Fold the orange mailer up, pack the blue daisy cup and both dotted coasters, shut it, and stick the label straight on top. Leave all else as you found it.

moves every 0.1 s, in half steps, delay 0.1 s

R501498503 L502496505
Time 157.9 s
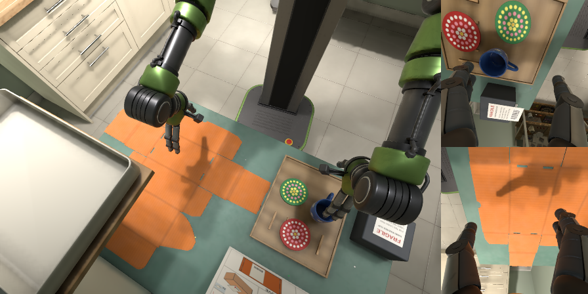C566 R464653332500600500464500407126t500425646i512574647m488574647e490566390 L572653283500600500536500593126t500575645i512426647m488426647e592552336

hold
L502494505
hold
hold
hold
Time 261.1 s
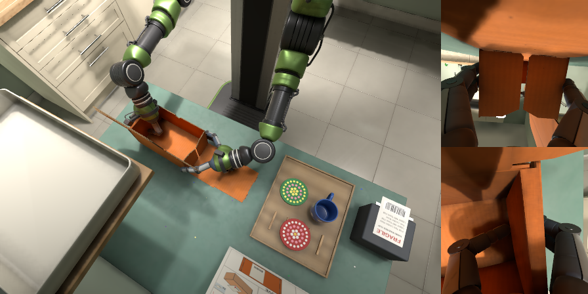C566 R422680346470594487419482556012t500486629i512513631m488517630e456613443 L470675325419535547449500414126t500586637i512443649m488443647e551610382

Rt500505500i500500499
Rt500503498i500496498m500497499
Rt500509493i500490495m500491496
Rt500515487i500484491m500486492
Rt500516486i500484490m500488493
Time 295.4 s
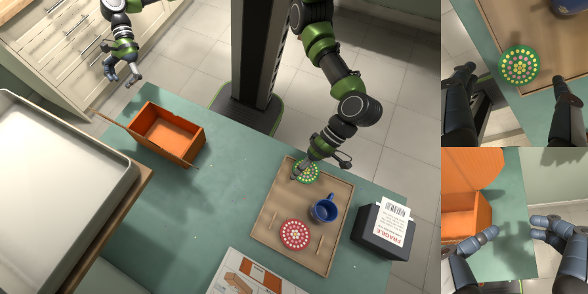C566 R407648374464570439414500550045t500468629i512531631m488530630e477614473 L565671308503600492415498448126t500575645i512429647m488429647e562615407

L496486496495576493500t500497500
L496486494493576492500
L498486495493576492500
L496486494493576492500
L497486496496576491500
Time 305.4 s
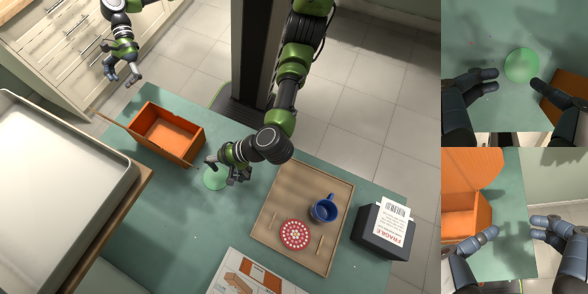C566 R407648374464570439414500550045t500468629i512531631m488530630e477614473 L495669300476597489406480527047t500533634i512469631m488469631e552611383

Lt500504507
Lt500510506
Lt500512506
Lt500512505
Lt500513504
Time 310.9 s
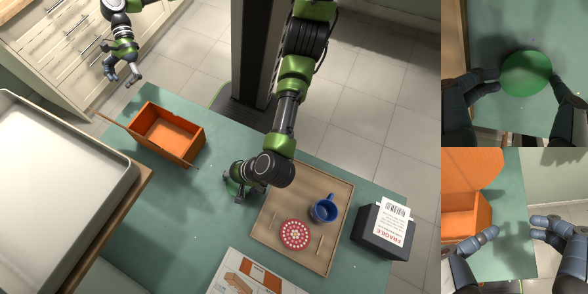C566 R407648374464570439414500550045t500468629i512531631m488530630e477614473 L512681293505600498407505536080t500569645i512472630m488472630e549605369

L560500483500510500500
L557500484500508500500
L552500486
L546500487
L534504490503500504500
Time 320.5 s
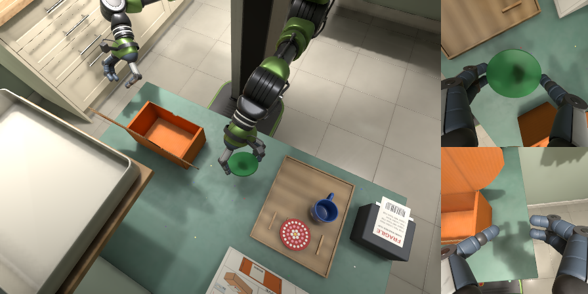C566 R407648374464570439414500550045t500468629i512531631m488530630e477614473 L507653305507594466411491456083t500550645i512450647m488450646e559615406

L415480563504564487500
L403486561504560491500
L392490560504556496500
L384496558504552500500
L378498558504550500500
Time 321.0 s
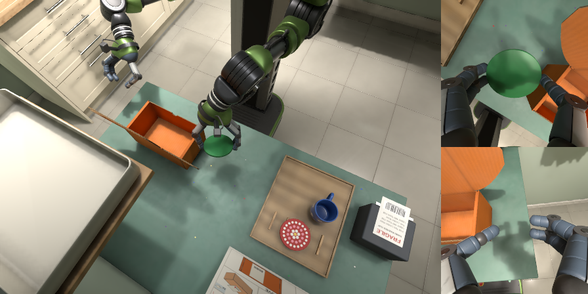C566 R407648374464570439414500550045t500468629i512531631m488530630e477614473 L488650318500594467400501501083t500550645i512450647m488450646e557615404

L376498557504550500500
L376498557504550500500
L381502555504546500500
L387508553506542501500
L403522548509532500500
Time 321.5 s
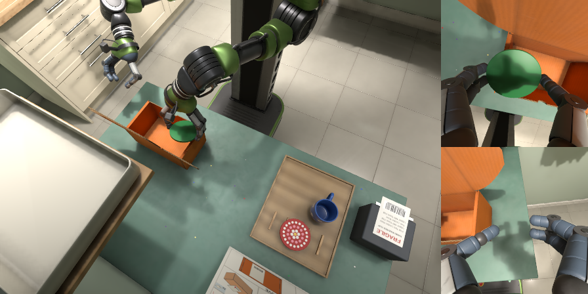C566 R407648374464570439414500550045t500468629i512531631m488530630e477614473 L462650331490595471407501537083t500550645i512450647m488450646e547613397

L425542539513518497500
L452562525513508495500
L476580513514502494500
L493590505512500495500
L502596501512500495500
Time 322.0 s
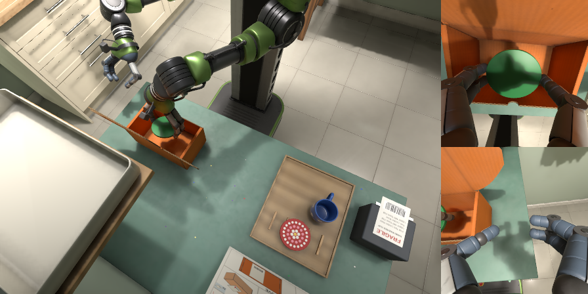C566 R407648374464570439414500550045t500468629i512531631m488530630e477614473 L446660338489598481413500550083t500550645i512450647m488450646e537610392

L503586499511500496500
L503570499508500497500
L502552501
L502540501
L504530502
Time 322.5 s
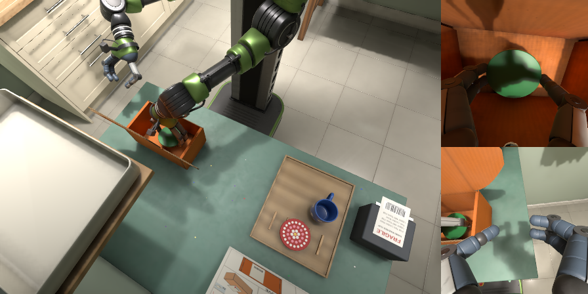C566 R407648374464570439414500550045t500468629i512531631m488530630e477614473 L446677338493599488413500550083t500550645i512450647m488450646e533608388

hold
hold
hold
hold
Lt500491500i500507500m500508501
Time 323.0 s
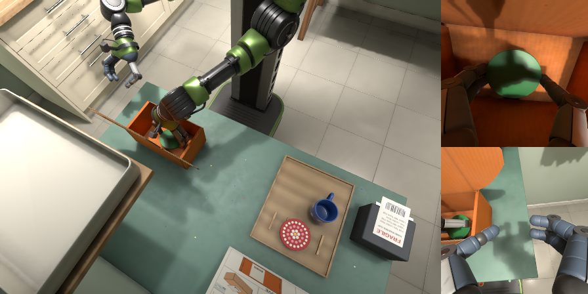C566 R407648374464570438414500550045t500468629i512531631m488530630e477614473 L446681338493599487413500550083t500550645i512450647m488450646e532608388

Lt500497500i500503500m500503500
Lt500501500i500499500m500499500
Lt500502500i500498500m500498500
Lt500503500i500496500m500496500
Lt500504500i500495500m500495500
Lt500506500m500492501
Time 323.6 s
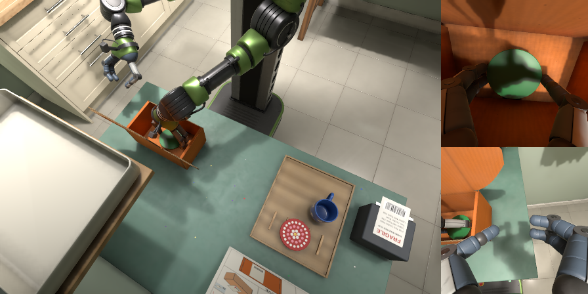C566 R407648374464570439414500550045t500468629i512531631m488530630e477614473 L446681338493599487413500550087t500553645i512448647m488449646e532608388

Lt500504500m500491501
hold
Lm500493500
L504500502
L504476502
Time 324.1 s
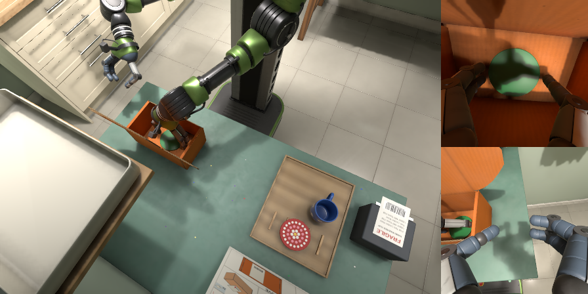C566 R407648374464570438414500550045t500468629i512531631m488530630e477614473 L446681338493599487413500550097t500557645i512444647m488443647e532608388

L504446502
L504414502496500504500m500502500
L504400504490500506500m500504500
L504390509485500508500m500504500
L510390507482498509500
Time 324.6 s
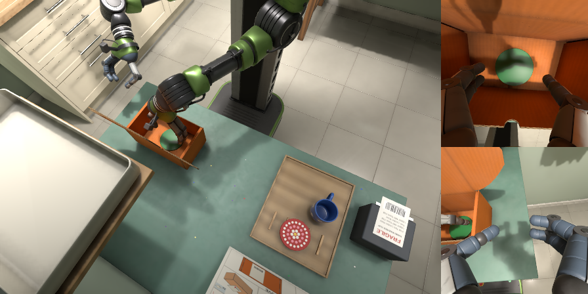C566 R407648374464570438414500550045t500468629i512531631m488530630e477614473 L446667339490598484413500550098t500557645i512444647m488442647e535609390

L530404499482494509500
L556428486486486506500m500501500
L587454469489478504500
L608470458492472503500
L622482451495468502500
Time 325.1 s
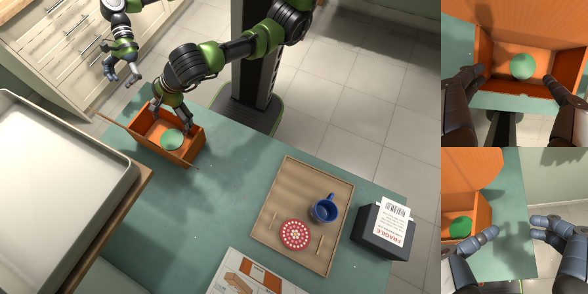C566 R407648374464570438414500550045t500468629i512531631m488530630e477614473 L456650336487595473409500542097t500557645i512444647m488443647e544613396

L625484450495466502500
L625486450496464500500
L622486449496464500500
L618490442497462501500
L612496433500460504500
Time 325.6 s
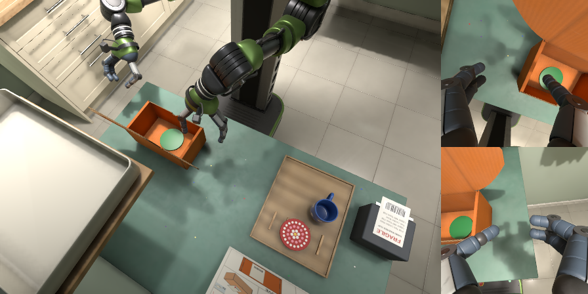C566 R407648374464570438414500550045t500468629i512531631m488530630e477614473 L482647324493594467402499518097t500557645i512444647m488443647e556615403

L604506420502454510500
L596512409503450513500
L593516403503448513500
L589516401504446515500
L591516402504446515500
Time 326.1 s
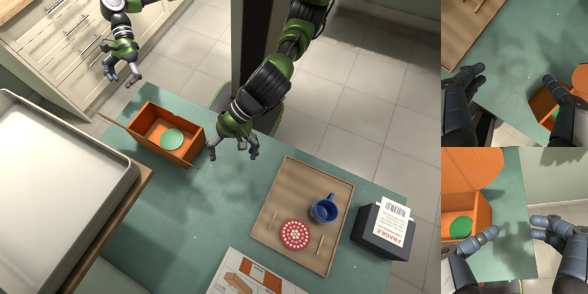C566 R407648374464570439414500550045t500468629i512531631m488530630e477614473 L504648305497595468402491483097t500557645i512444647m488443647e558615403

L589516401504446515500
L592516400504446515500
L590516400504446515500
L592516400504446515500
L589516401504448515500
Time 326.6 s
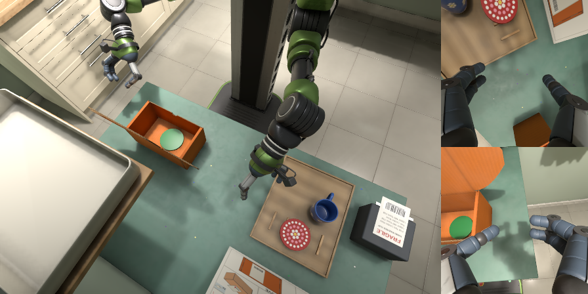C566 R407648374464570439414500550045t500468629i512531631m488530630e477614473 L523652284498596471418482446097t500557645i512444647m488443647e557614394

L589516401504448515500
L589514401504448515500
L591514402505446513500
L587514407505450513500
L562510435502464510500
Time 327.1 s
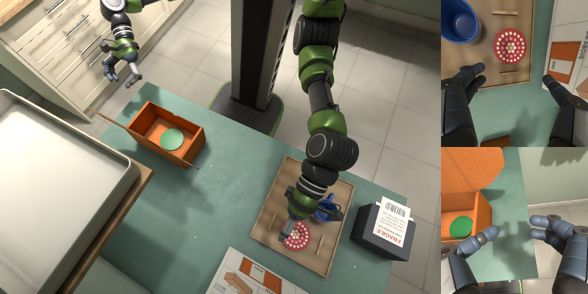C566 R407648374464570439414500550045t500468629i512531631m488530630e477614473 L542656262497597475447477418097t500557645i512444647m488443647e559610378

hold
hold
L499496502
hold
hold
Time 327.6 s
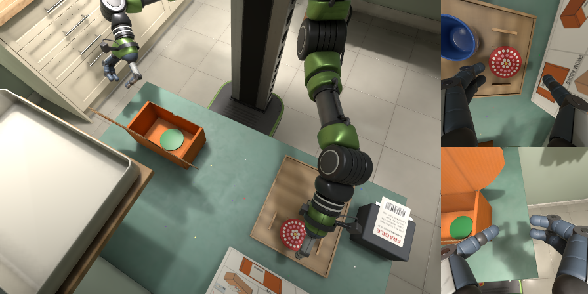C566 R407648374464570439414500550045t500468629i512531631m488530630e477614473 L548657255497597475458476412097t500557645i512444647m488443647e560607371

hold
L499532502513482502500
L500564504525466504500
L500586504534462503500
L499584502533472501500
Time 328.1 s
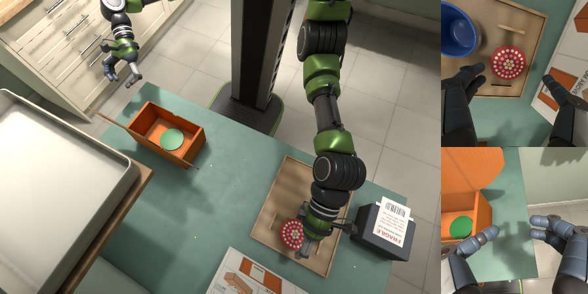C566 R407648374464570439414500550045t500468629i512531631m488530630e477614473 L548664256498599483469483406097t500557645i512444647m488443647e559606369

L499568502525486499500
L499552502519494498500
L501540503513498497500
L501532503
L501520503504500500500
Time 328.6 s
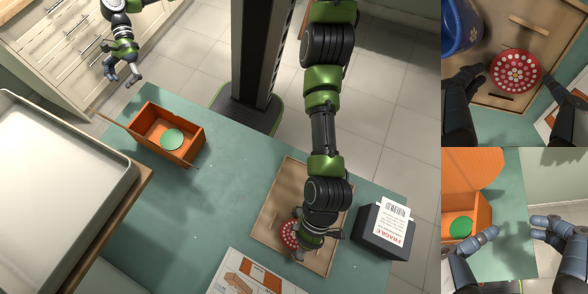C566 R407648374464570439414500550045t500468629i512531631m488530630e477614473 L548678256500600500478500402097t500557645i512444647m488443647e557599357

hold
hold
hold
Lt500495500i500504500m500504500
L499498502t500489500i500511500m500512500
Lt500495500i500503500m500503500
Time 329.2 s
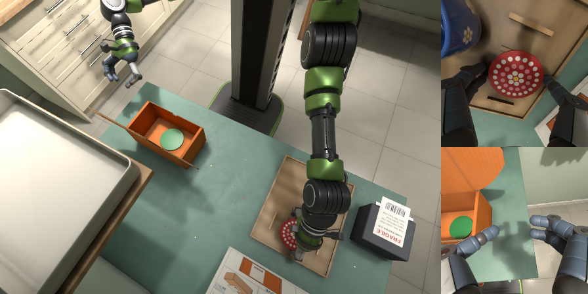C566 R407648374464570439414500550045t500468629i512531631m488530630e477614473 L548680256500600501478501403092t500555645i512446647m488445647e557597355

L499498502t500491500i500506500m500506500
Lt500488500i500508500m500508500
Li500509500m500509500
Lt500487500i500511500m500511500
hold
L501496503i500511500
L501486503498500499500
L501472503496500500500
L499442502484500501500
L500412504472500502500
